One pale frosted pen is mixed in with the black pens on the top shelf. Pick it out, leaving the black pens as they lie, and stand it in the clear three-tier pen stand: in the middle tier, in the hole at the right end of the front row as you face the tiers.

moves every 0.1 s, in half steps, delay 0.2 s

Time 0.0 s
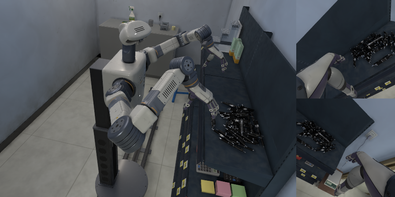C536 R562634421500600500598500478096t515488623i521606624m504606625r487607622l472604602e490624370 L605636526500600500402500521096t515512623i521394624m504394625r487393622l472396602e566622606

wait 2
Ri501500500r500489501l500498501
Ri502500500m501500500r500458494l502476507
Rm502500500r502437467l506446496
Rm502500500r503449447l507439468
Ri501500500r502476456l505461455
Rr501496479l501489465
Rl500501483
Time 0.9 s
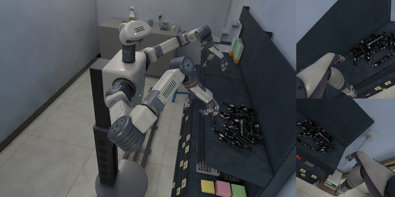C536 R562634421500600500598500478096t515488623i523606624m506606625r490540580l478542587e490624370 L605636526500600500402500521096t515512623i521394624m504394625r487393622l472396602e566622606

Rt500501500i500499500m500499500r500501495
R513506505t500512501i500485501m500488500r500501496l501500497 L498500505
R531514513498500501500i500485501 L493500514
R555524522496502502500t500514501i500487500m500488500 L489500526
R574532532496502502500t500512500i500489500m500488500 L485502537
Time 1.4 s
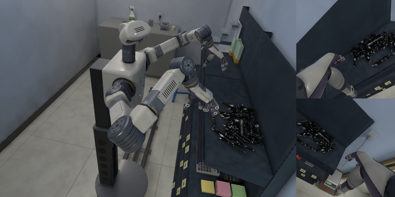C536 R564635421500600500598500478089t515494624i524596626m506600625r490540567l479539560e492623371 L605636526500600500402500521096t515512623i521394624m504394625r487393622l472396602e565622607

R588538539496502500500t500513500i500488500m500488500 L483502542
R592540539494502500500t500513500i500488500m500488500 L482502545
R592540537494502500500t500512500i500488500m500488500 L481500543
R589540536496502500500t500510500i500488500m500488500 L480498541
R587540537496504500500t500509500i500490500m500488500e571494544 L480500539
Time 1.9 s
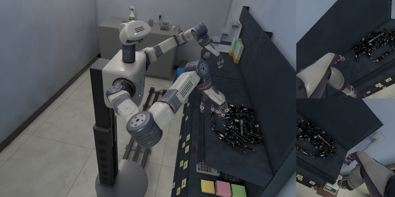C536 R583643429498600496597501477050t515514624i524577625m506581625r490540566l479539560e511622378 L601636536500600500402500521096t515512623i521394624m504394625r487393622l472396602e560625615

R589540536496504500500t500509500m500495500 L480500541
R590538538494502500500t500503500m500495500 L479500543
R590540538494502500500t500504500m500496500 L479500543
R590540538t500504499i500497499m500497499r500500499l500500499 L481500543
R591540536496502500500t501516496i499492498m500493497r500500497l500500498 L482500540
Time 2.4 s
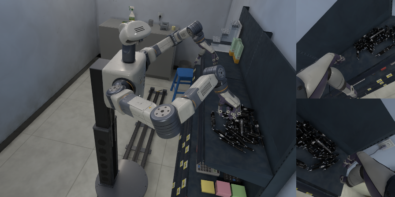C536 R603652438497600492597501475027t515526625i524566625m506569626r490540566l479539560e525621388 L596636545500600500402500521096t515512623i521394624m504394625r487393622l472396602e554627622

R591540536496502500500t500506499i500497500m500497499r500500499l500500499 L480500541
R589540536494502500500t501511497i499495499m500494498r500500498l500500498 L480500541
R579534534495502498500t499492502i501505501m500503502r500500502l500500501 L483500537
R564528527495502498500 L485500530
R542516517 L491500519
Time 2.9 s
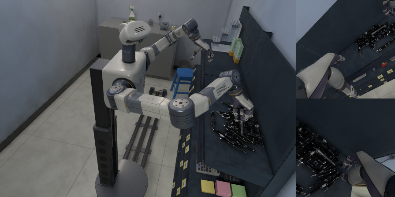C536 R627663448495599487596501473008t516538622i523560624m506561623r490540564l479539558e544625408 L591636556500600500402500521096t515512623i521394624m504394625r487393622l472396602e544631630

R518506506
hold
hold
L500500500
hold
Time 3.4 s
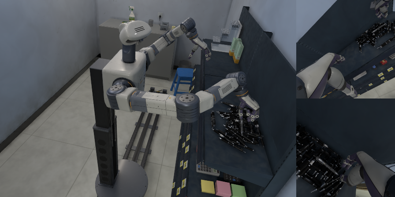C536 R635666451496599486596500472022t515528624i524565625m506565625r490540566l479539559e547626413 L589636560500600500402500521096t515512623i521394624m504394625r487393622l472396602e542632632

R501500502
R501500502 L501500502
L501500502
hold
hold
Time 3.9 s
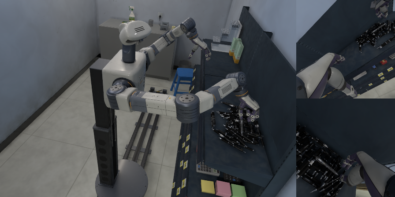C536 R635666451496599486596500472022t515528624i524565625m506565625r490540566l479539559e547626413 L589636560500600500402500521096t515512623i521394624m504394625r487393622l472396602e542632632

R503502503
R509510511498504501500
R515520524494506502500
R523532538493508503500
R528542547491510504500 L501500502
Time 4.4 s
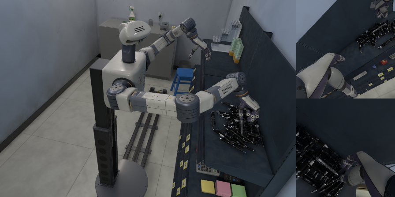C536 R635667451496599486596500472022t515528624i524565625m506565625r490540566l479539559e548626415 L589636560500600500402500521096t515512623i521394624m504394625r487393622l472396602e542632632

R528550545491510504500
R522556536493508503500
R513550521
R505544507497502499500
R499534498
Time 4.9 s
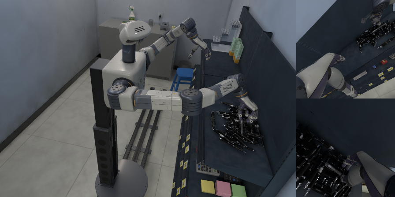C536 R641679462491597479593501464022t515528624i524565625m506565625r490540566l479539559e555632432 L589636560500600500402500521096t515512623i521394624m504394625r487393622l472396602e542632632

R497530499
R500522500
R501516502
hold
R500504500
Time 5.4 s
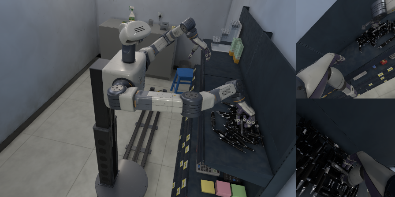C536 R642686462491597478593500464022t515528624i524565625m506565625r490540566l479539559e555635432 L589636560500600500402500521096t515512623i521394624m504394625r487393622l472396602e542632632

hold
hold
hold
hold
hold
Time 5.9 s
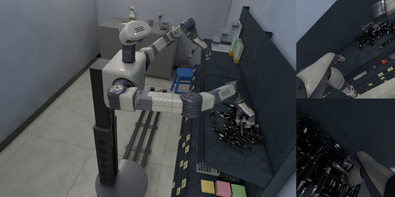C536 R642687462492597478593500464022t515528624i524565625m506565625r490540566l479539559e555636432 L589636560500600500402500521096t515512623i521394624m504394625r487393622l472396602e542632632

R499500498
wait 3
Rt500505500i500496500m500495500
hold
Rt500505500i500495500m500495500
Rt500504500i500495500m500495500
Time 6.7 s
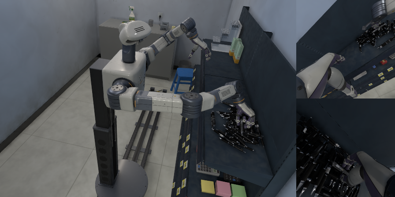C536 R642687462492597478593500464020t515529624i524564625m506564626r490540566l479539559e555636431 L589636560500600500402500521096t515512623i521394624m504394625r487393622l472396602e542632632

Rt500504500i500495500m500495500
Rt500504500i500495500m500494500
Rt500499500i500495500m500500499
Rt501504498i499499499m500498498r500500499
Rt501510497i499498499m500496498r500500498l500500498
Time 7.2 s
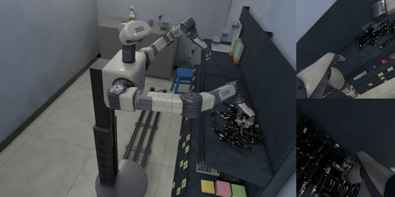C536 R642687462492597478593500464008t515534625i524557626m506557626r490540566l479539559e555636431 L589636560500600500402500521096t515512623i521394624m504394625r487393622l472396602e542632632

Rt502515495i499497498m500494497r500500497l501500497
R500498500t501513496i499495498m500494498r500500497
R500492500t501511497r500500497l501501497
R500482500r500500497
R500468500r500500497l500500498
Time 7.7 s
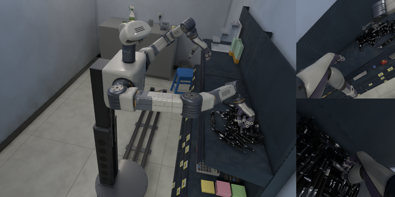C536 R642687462491597478593500464006t515536624i524557625m506557625r490540564l479539557e555636431 L589636560500600500402500521096t515512623i521394624m504394625r487393622l472396602e542632632

R500454500r500500497l500500498
R500434500
R500418504502500499500r500501497l500501498
R497412523514500496500
R494418542527500491500
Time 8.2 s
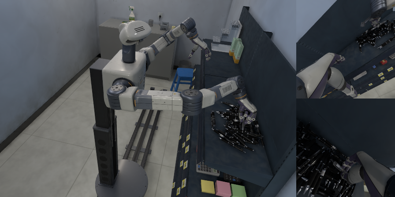C536 R642678462492597478593500464006t515535624i524557625m507557626r490540559l479540553e555631432 L589636560500600500402500521096t515512623i521394624m504394625r487393622l472396602e542632632

R493432555534500488500r499501499l500501499
R492442558538498486500
R493452560538498486500
R493454560539500486500r500501499l500500499
R491458562539500486500
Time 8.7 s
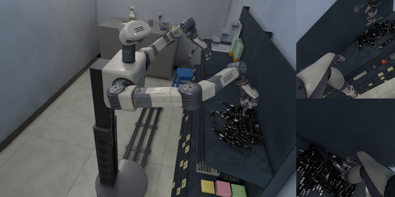C536 R640658474500600503593501464006t515535624i524557625m507557626r490541557l478542552e552623429 L589636560500600500402500521096t515512623i521394624m504394625r487393622l472396602e542632632

R493460560539498486500
R493464560538498486500
R493464561538498486500
R491464562538500486500
R491464562540500487500
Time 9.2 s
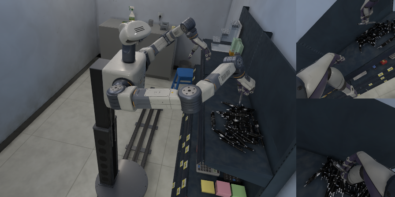C536 R639648489511594532594501465006t515535624i524557625m507557626r490542556l478542551e552624426 L589636560500600500402500521096t515512623i521394624m504394625r487393622l472396602e542632632

R493466561539498486500
R493466561539498486500
R493466561538498486500
R492466564538498486500e507530506
R492466564538500486500
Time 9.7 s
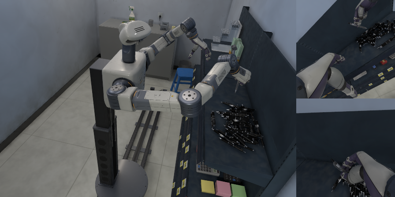C536 R638639505521577561594501466006t515535624i524557625m507557626r490542556l478542551e552628424 L589636560500600500402500521096t515512623i521394624m504394625r487393622l472396602e542632632

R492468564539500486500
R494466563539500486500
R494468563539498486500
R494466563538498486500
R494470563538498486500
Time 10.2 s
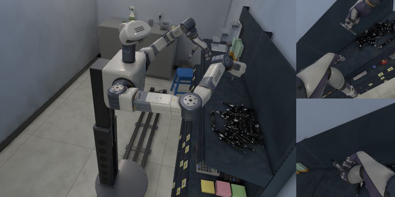C536 R636628524528547584595501467006t515535624i524557625m507557626r490542556l478542551e555637429 L589636560500600500402500521096t515512623i521394624m504394625r487393622l472396602e542632632

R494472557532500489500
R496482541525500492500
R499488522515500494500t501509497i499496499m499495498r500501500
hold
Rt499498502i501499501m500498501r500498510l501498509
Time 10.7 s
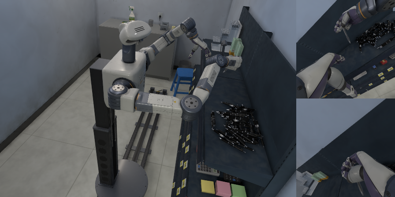C536 R635621537531522593595501469000t516543622i523553624m506552624r490542556l478542551e556643435 L589636560500600500402500521096t515512623i521394624m504394625r487393622l472396602e542632632

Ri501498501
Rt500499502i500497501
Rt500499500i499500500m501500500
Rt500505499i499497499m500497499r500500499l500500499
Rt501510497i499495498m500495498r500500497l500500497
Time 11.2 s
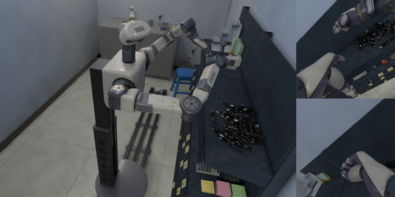C536 R635620538531519593595500469000t515541624i524552626m506551625r490540565l479539559e557644436 L589636560500600500402500521096t515512623i521394624m504394625r487393622l472396602e542632632

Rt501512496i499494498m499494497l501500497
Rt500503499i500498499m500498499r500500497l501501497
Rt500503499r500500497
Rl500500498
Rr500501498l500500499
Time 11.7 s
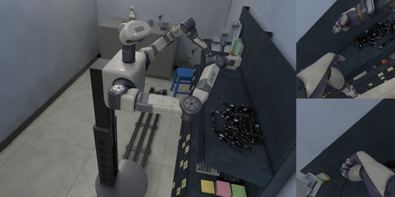C536 R635620538531519593595500469000t515543624i524551625m506550625r490540563l479540556e557644436 L589636560500600500402500521096t515512623i521394624m504394625r487393622l472396602e542632632

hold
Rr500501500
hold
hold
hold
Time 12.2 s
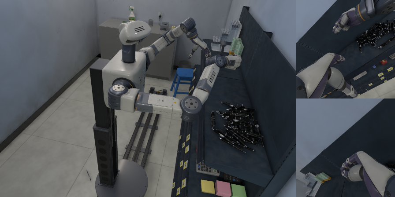C536 R635620538531519593595500469000t515542624i524551625m507550625r490541560l479540555e557644436 L589636560500600500402500521096t515512623i521394624m504394625r487393622l472396602e542632632

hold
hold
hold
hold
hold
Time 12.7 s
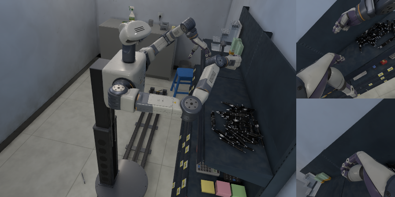C536 R635620538531519593595500469000t515542624i524551625m507550625r490541560l479540555e557644436 L589636560500600500402500521096t515512623i521394624m504394625r487393622l472396602e542632632

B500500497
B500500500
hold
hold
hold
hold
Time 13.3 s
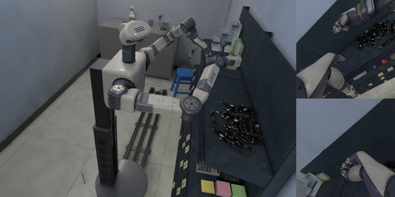C536 R635620537531519593595500469000t515542624i524551625m507550625r490541560l479540555e557644436 L589636560500600500402500521096t515512623i521394624m504394625r487393622l472396602e542632632

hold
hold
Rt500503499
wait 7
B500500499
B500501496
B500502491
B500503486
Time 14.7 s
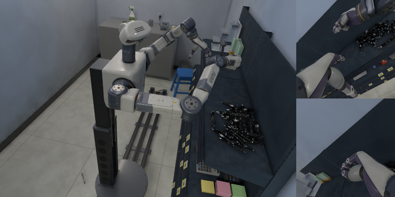C536 R635620537531519593595500469000t515542624i524551625m507550625r490541560l479540555e556644436 L589636560500600500402500521096t515512623i521394624m504394625r487393622l472396602e542632632

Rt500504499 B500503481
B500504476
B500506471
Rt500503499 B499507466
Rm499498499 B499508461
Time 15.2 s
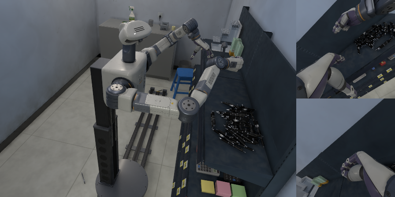C536 R636620530536519591593500463000t515542624i524551625m507550625r490541560l479540555e553644432 L592636555500600500404500527096t515512623i521394624m504394625r487393622l472396602e549632629

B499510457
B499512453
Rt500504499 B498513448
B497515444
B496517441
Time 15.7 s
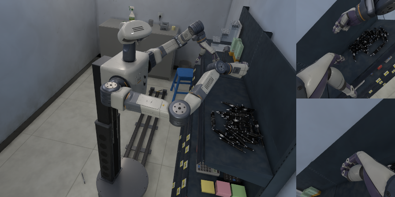C536 R638620508550519584586500449000t515542624i524551625m506550625r490541560l479540555e538644424 L599636539500600500409500542096t515512623i521394624m504394625r487393622l472396602e570632618

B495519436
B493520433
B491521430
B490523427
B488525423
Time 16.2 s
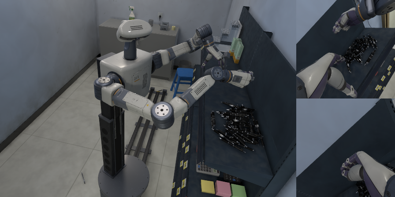C536 R634620479568519571572500431000t515542624i524551625m506550625r490541560l479540555e517644421 L603636519500600500421500561096t515512623i521394624m504394625r487393622l472396602e593632603

B485527421
B482527419
B479528417
B477528415
B474527413
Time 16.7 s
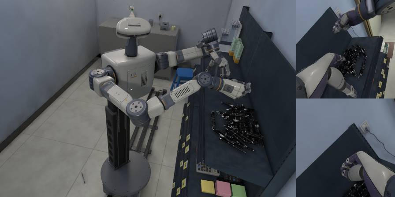C536 R620621453583519552553501415000t515542624i524551625m506550625r490541560l479540555e495644425 L600636499500600500439500579096t515512623i521394624m504394625r487393622l472396602e610632585

B471526411
B469526411
B467525409
B465522409
B463519409
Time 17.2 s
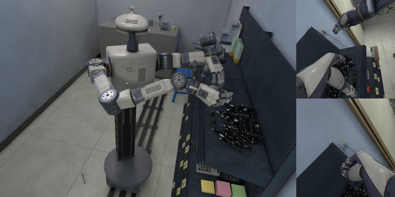C536 R591620431595519523524500403000t515542624i524551625m506550625r490541560l479540555e463645444 L585636482500600500466500594096t515512623i521394624m504394625r487393622l472396602e622632560

B461517409
B461515409
B461512410
B461509411
B461507412
